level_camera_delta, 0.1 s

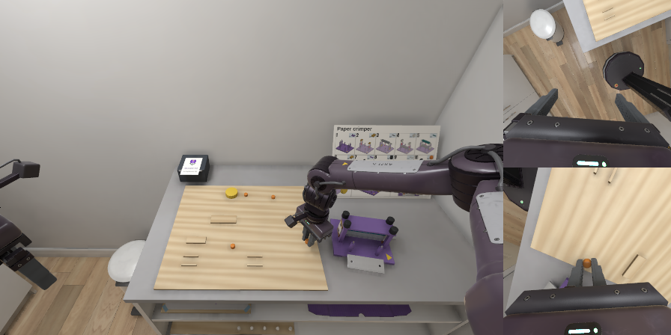R 184 667 435, 0 100 0, -51 0 86, 15. L -384 384 202, 0 100 0, 89 -1 -45, 110. Base. Camera 735, 0 64 77, 100 0 0

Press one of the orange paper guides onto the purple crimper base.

R533454496500486500493 L500500499 B500500500
